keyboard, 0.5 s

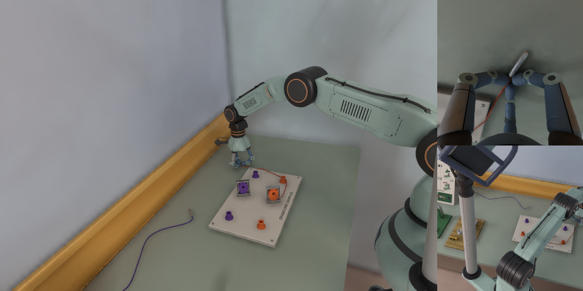R 30 661 1038, 0 100 1, 63 -1 77, 9, tips 0 -12 132, 11 6 132, -11 7 132. Base. Camera 1460, -5 47 88, 100 10 0

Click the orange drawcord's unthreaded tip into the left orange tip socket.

> x9 thumb 0 6 0 index -5 -3 0 middle 5 -4 0
